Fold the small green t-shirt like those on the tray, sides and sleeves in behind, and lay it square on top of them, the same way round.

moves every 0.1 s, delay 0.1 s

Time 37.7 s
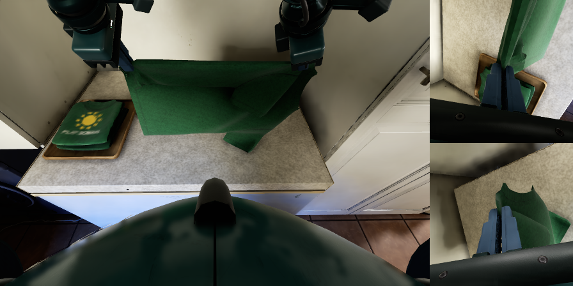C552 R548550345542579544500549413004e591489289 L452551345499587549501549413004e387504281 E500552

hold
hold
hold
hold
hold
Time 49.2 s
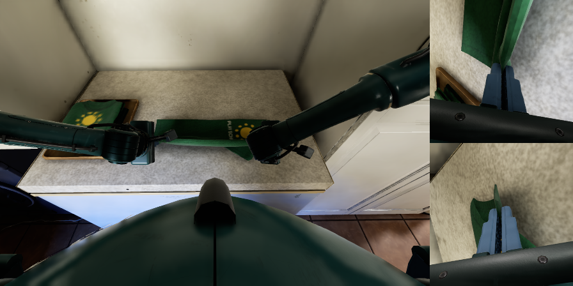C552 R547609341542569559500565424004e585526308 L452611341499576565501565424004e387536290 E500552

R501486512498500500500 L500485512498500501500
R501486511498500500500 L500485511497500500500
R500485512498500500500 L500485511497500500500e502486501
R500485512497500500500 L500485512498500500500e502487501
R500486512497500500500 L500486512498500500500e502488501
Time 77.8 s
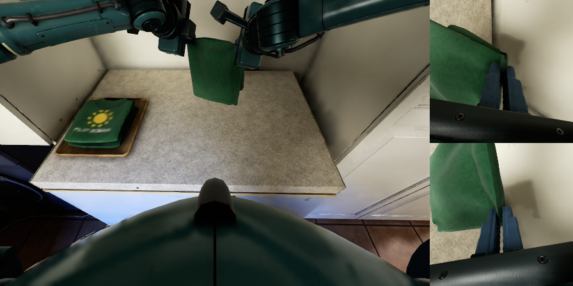C552 R514552374484551585518417553006e588497296 L483554386526556578519417553006e407525304 E500552

L499500500 B504529526
B504532529
B504534531
B504535532
B504536532
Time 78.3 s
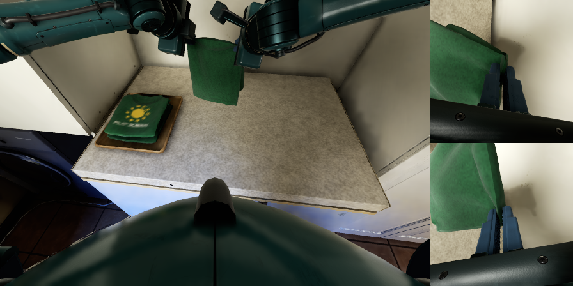C552 R514552374484551585518417553006e589497295 L483554386526556578518417553006e408526304 E500552

B504536532
B504536531
B504534530
B504531528
B504528526
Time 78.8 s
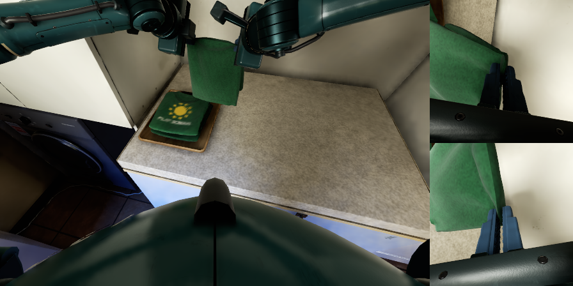C552 R514552374484551585517417553006e589497296 L483554386526556578518417553006e408526304 E500552

B503525523
B502521519
B502516514
B502511510
B501506506
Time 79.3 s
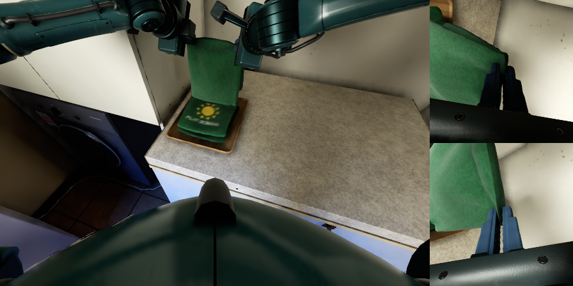C552 R514552374484551585517417553006e588497297 L483554386526556578518417553006e406526304 E500552

hold
hold
hold
hold
hold
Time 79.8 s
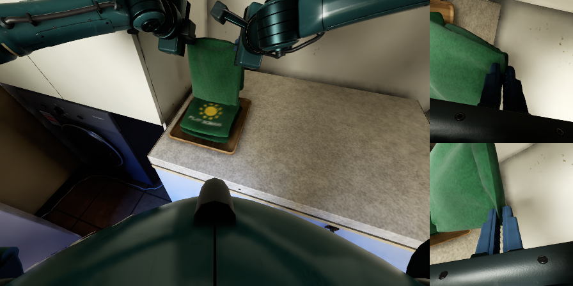C552 R514552374484550585518417553006e586497297 L483554386526556578518417553006e405526303 E500552

hold
hold
hold
hold
hold
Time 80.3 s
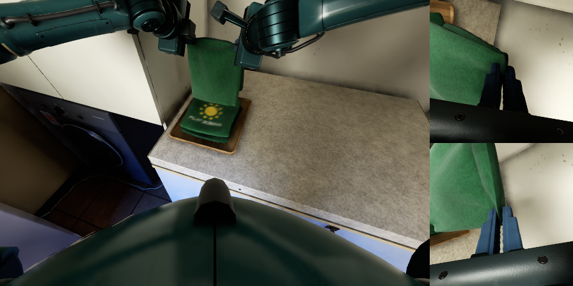C552 R514552374484551585518417553006e587497297 L483554386526556578518417553006e405526303 E500552

hold
hold
hold
hold
hold
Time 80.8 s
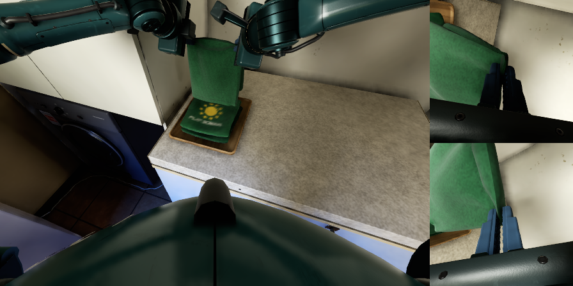C552 R514552374484550585518417553006e586497297 L483554386526556578518417553006e405526303 E500552

hold
hold
hold
hold
hold
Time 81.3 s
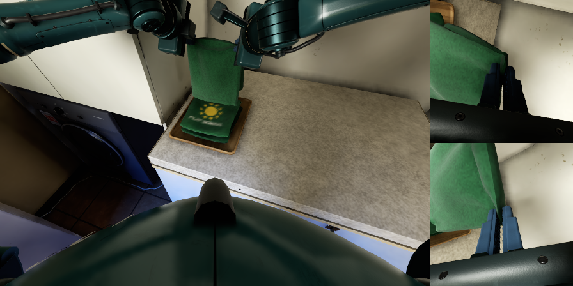C552 R514552374484550585518417553006e586497297 L483554386526556578518417553006e405526303 E500552

R501500502 L501500502
R501500505 L501500504
R503501509 L502500508
R504501512 L503500512
R504501515 L505501514
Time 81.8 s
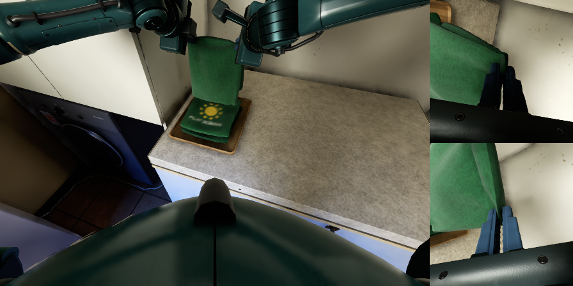C552 R515553377484551585518417553006e586498297 L483554388526556578518417553006e406526304 E500552

R505501516 L506501515
R505502516500499500500 L505501516
R505503516 L505501516501499499500
R505503517 L505501516
R505503517 L504501517e513499505
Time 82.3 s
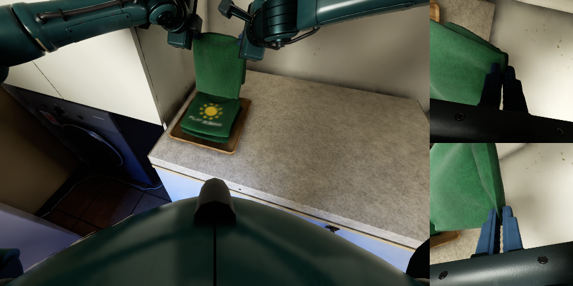C552 R518553386483551585517417553006e586500299 L486555397526556579517417553006e413527307 E500552

R505503517 L505502517
R506503517 L506502517
R506504518 L506504518501500500500
R506505518501500499500 L506504518
R505506516 L505504517501500499500
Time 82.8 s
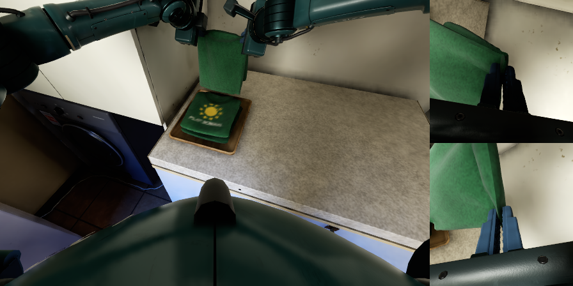C552 R521556396483550585517417553006e584503302 L489557407526556579518417553006e421529310 E500552

R505506514501500500500 L504505515
R504508512501500500500 L504508511
R503510509 L503510508502500500500
R502513506501500499500 L502511506
R502513504 L501513505501499499500
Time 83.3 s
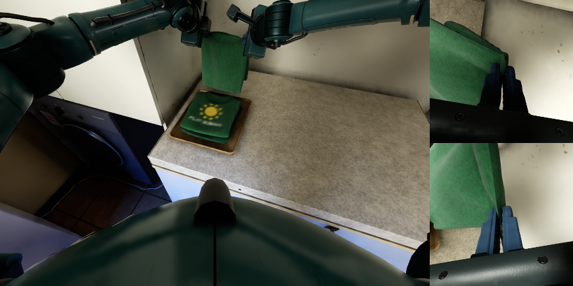C552 R523560402484549586517416552006e582508304 L491561413526554580517416551006e428532312 E500552

R501510502501500500500 L501510503e504502501
R501506501501500500500 L501506501
L500502500
hold
hold
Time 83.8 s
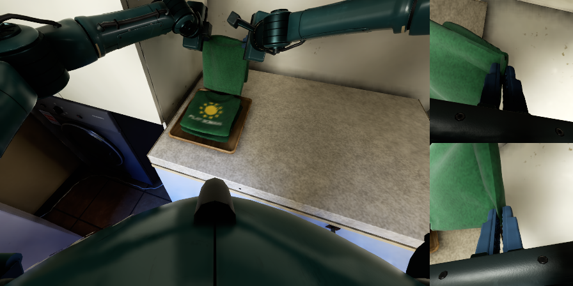C552 R523563403484548586517415550006e582510305 L492564415526553581516415551006e430532313 E500552

hold
hold
hold
hold
hold
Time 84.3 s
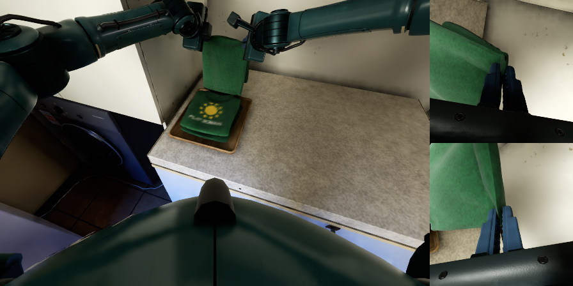C552 R523563403484548586517415550006e582510305 L492564415526553581516415551006e430532313 E500552

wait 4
R499500498 L500500498
R498501496 L499500496
R498501493 L497501494
R497501491 L497501491
R496501489 L496502488
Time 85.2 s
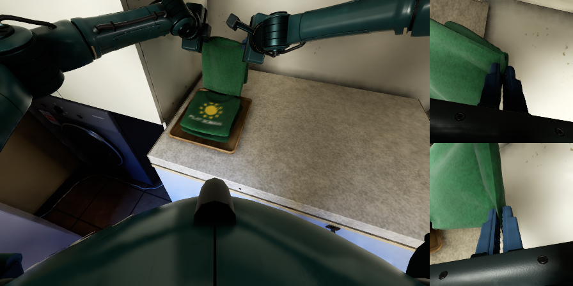C552 R522563401484548586517415550006e582510305 L491564412526553581516415551006e428532312 E500552

R496501488 L496503488
R496502488 L496504488
R496503488 L496504488
R496503488 L496504488
R496504488 L496504488
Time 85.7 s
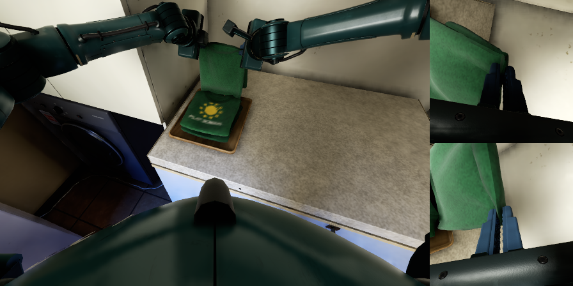C552 R520565395484548586516415550006e584510304 L489566406526553581516415551006e420533310 E500552

R496504488 L496504489
R496505488 L496504489e489500496
R496505488 L496505489e491499497
R496506489 L496506489e490499496
R496506489 L497506489e492501497
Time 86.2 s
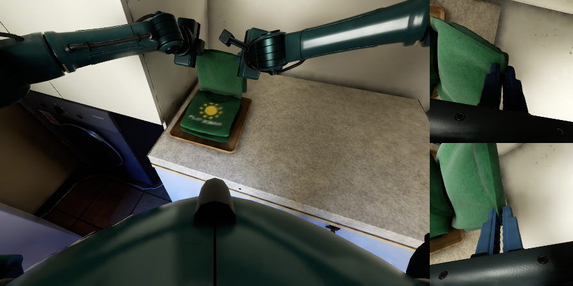C552 R518567388484548586516415550006e586511304 L487569399526553581516415551006e415534309 E500552

R496506489499499500500 L497506489499500500500e492503497
R497507490 L497507490
R497507491499500500500 L497507491499500500500
R498505494 L498506494
R499502496 L498503497
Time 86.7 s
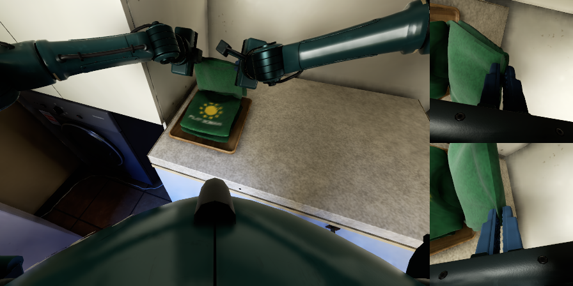C552 R516571383484549585516416552006e586512304 L485572394526554580517416552006e410535307 E500552

L500501498
hold
R500500500 L500500500
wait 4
R499501499 L500501499
R499502498 L499501498
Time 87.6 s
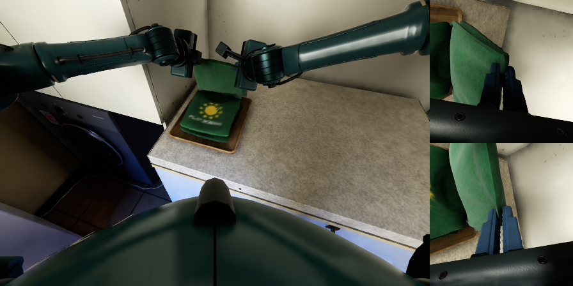C552 R516572382484549585517416552006e586512304 L485573393526554580517416552006e410536306 E500552

R499503497 L499503497
R499504495 L499504496
R498505493500500500500 L498506494
R497507492 L497507492499500500500
R497508491499500501500 L497508490
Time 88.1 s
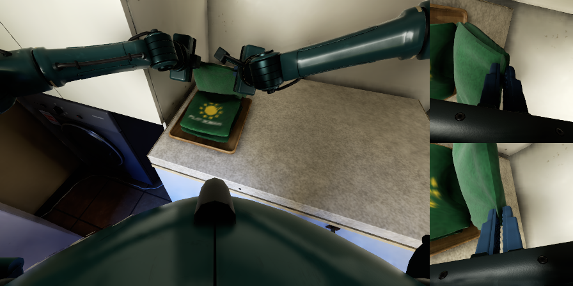C552 R515574379484549585517416552006e586513304 L484575391526554580517416552006e408537306 E500552

R497509490 L497509490
R497509490 L497510490e495511497
R496509490 L497510490499500500500e493514495
R496509490 L496510490e494515495
R497510491499500500500 L497509491e494512495
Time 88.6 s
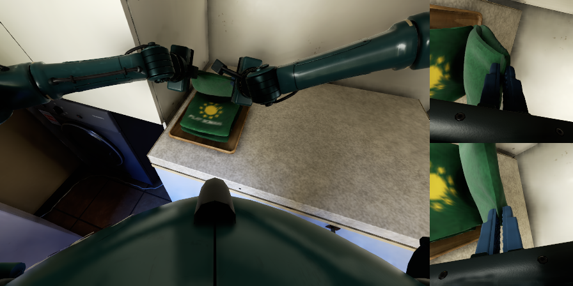C552 R514579374483550585518417552006e586516305 L482580385526556579517417553006e404542303 E500552

R497511490 L497511490e494511495
R497510490 L497509491e495512495
R497509491 L498510491e496514495
R496509491 L497510491e495514494
R496510491 L497511491e495513494
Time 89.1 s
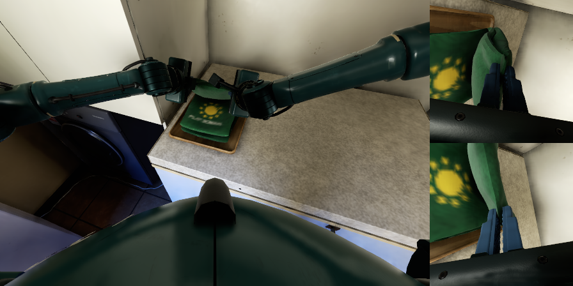C552 R512584369483551585518417553006e585519306 L481585380526556579517417553006e401548301 E500552

R497511491 L497510491e496512494
R497511491 L498510491e496512494
R497510491 L497510491e495512493
R497510490 L497511491e496513493
R497509491 L497511491e496513492
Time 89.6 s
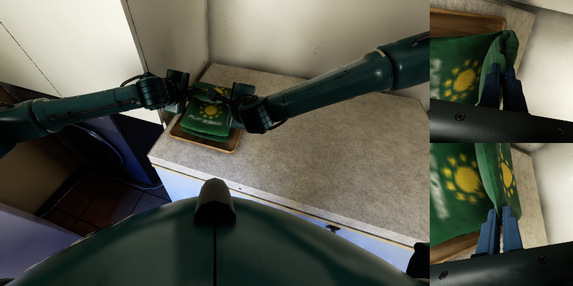C552 R510590364483551585518417553006e584523308 L479591375526556579517417553006e399555297 E500552

R497510491 L497510490e496513492
R497510490 L497510490e496512492
R497510490 L497510491e496512492
R497510490e494504503 L497509491e497511492
R496510490e487495504 L497510491e497512491
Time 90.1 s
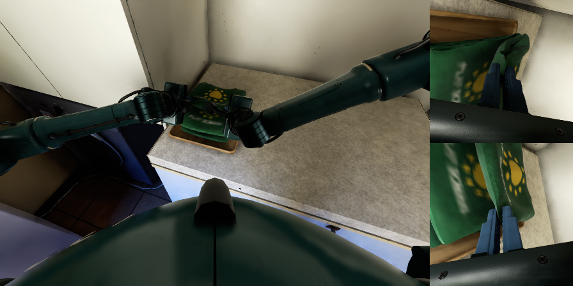C552 R509595358483551585518417553006e582526309 L477596370526556579517417553006e397562293 E500552

R496510490e479486504 L497510490e497512491
R497510490e477485504 L497510490e497511491
R497509490e478487503 L497509490e497510491
R497508490e480490502 L497509490e496508491
R497508491e484494502 L497508492e497506493
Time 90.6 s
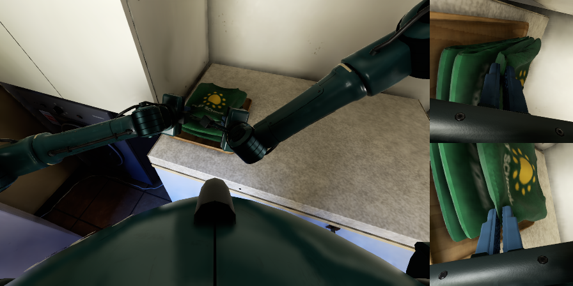C552 R507601353483550585517417553006e572522311 L476602364526556579518417553006e395568288 E500552

R498506493e488496501 L498506494e498506494
R499504495e491498501 L499504495e499507494
R499503496e494499500 L500503496e500508494
R499502497499500500500e497499500 L500502497e500507495
Le500504498
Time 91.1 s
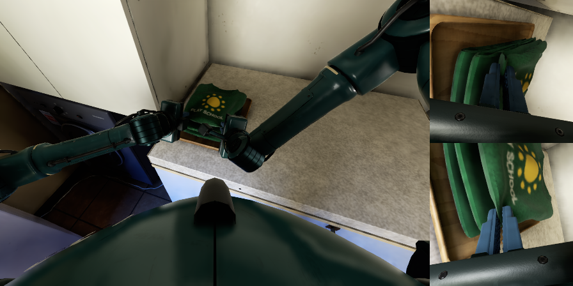C552 R506603350483550585518417553006e565520312 L475604361526556579517417553006e394572284 E500552

L500501500
R500501500
L500500500
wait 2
R500500499500499500500e498497500 L499500499
R499500499e495494500 L499500499499499500500
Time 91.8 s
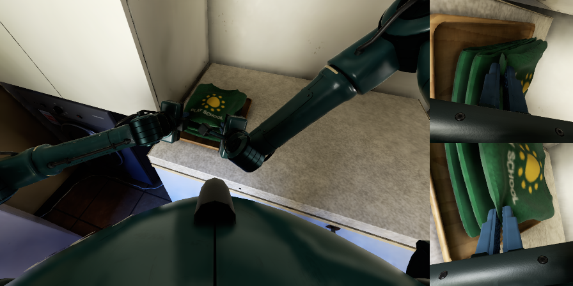C552 R506603350483551585518417553006e565520312 L475604361525556579517417553006e394573284 E500552

R499500499500499499500e490492499 L499501498
R499501499500498500500e488490498 L499501497500499500500
R499501498e487489498 L498501497500498500500
R499500498499499500500e487489498 L498500497
R499501499499499499500e488490498 L499500498500499499500
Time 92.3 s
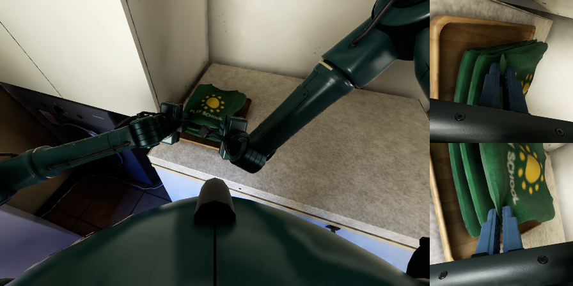C552 R506604349481550584516417553006e560516311 L474605360524556579516417553006e394573283 E500552

Re489492498 L499501498
R500500500500499500500 L500501499500499500500
hold
hold
hold
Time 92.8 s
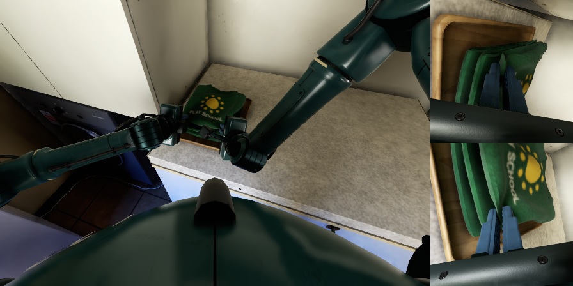C552 R505604349480551584516417554006e556513310 L474605359523555580516417553006e394574283 E500552

R499500500500500500516 L499500500499500500516
R499499499 L499499500
L500498499500500500500
R499500499e504503500
R499499499e508505501 L499499498
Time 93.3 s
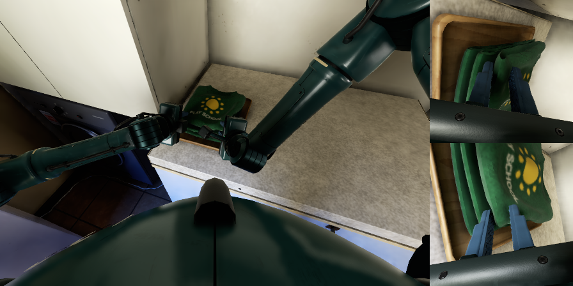C552 R505603349480551584516417554022e556512310 L474604359523556580516417554022e394573283 E500552

R499498497e508505501 L498498497
R499498495e506505501 L498498495
R498497494e506505501 L498498493
R497496492e505504501 L497497492
R497496491e504504501 L497496491
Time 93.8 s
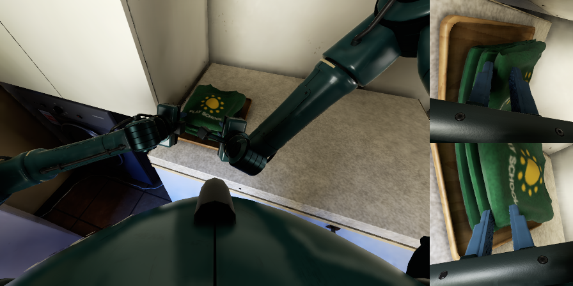C552 R504602346480551584516417554022e560514311 L473603356523556580516417554022e392573282 E500552

R497495490e501501500 L496495490
R496493489e497498499 L496493489
R495491488 L495492487
R496490487 L495491487
R499491489499501500500 L496492490499501500500
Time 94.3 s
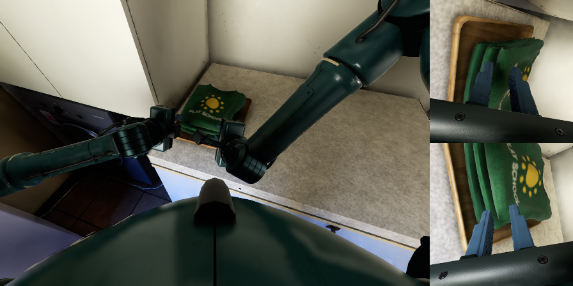C552 R502598340480551584516417554022e560514311 L470600350523556580516417554022e389571279 E500552

R503492491498502501500 L497492494498502501500
R508490488497503501500 L495488493496503501500
R513487485496505502500 L493485491495505502500
R516485486495506502500 L492483491495505502500
R517485489494506502500 L492483494494505502500
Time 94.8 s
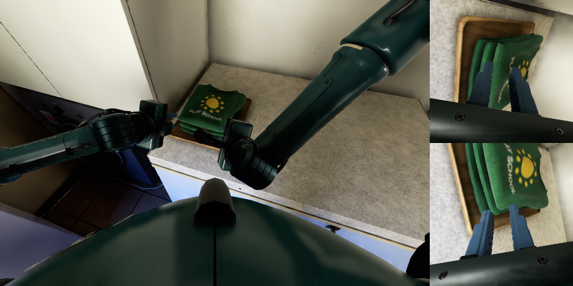C552 R506592333484555582521421557022e563509309 L467593345526561575521421557022e384566277 E500552

R519486492494507502500 L492483498494505502500
R521486495494509502500 L492484500495505502500
R523486496494511502500 L492484501495504502500
R524487496494511502500 L492484501495504502500e495482501
R524487496494510502500 L491484501495504503500
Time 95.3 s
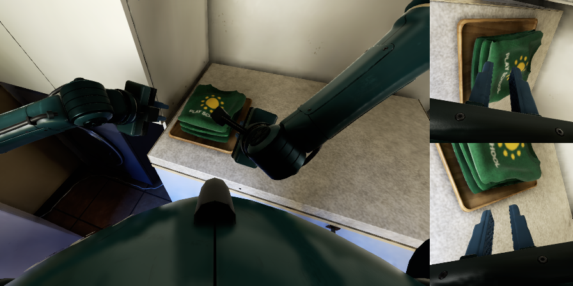C552 R518584329495564577534429561022e574500303 L463584344530569566529428563022e380557277 E500552

R525488495494510502500 L491485500496504503500
R525488495494510502500 L491486500496504502500
R524489495495509501500 L491486501496504502500
R519492496496507501500 L494489501496503502500
R512495498497505501500 L496494501
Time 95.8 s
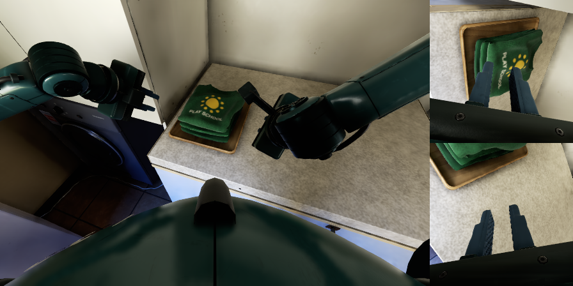C552 R531578326506572570548437561022e588495295 L458576345532575557537434566022e377549276 E500552

R506498499 L498497501499501500500
hold
L500500500
hold
hold
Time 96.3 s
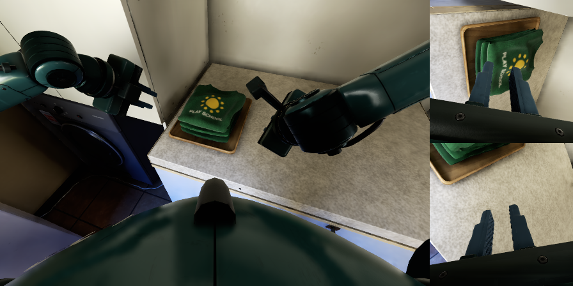C552 R534577326507573568550438561022e591494292 L457575345532577556538436567022e377548276 E500552

hold
hold
hold
hold
hold
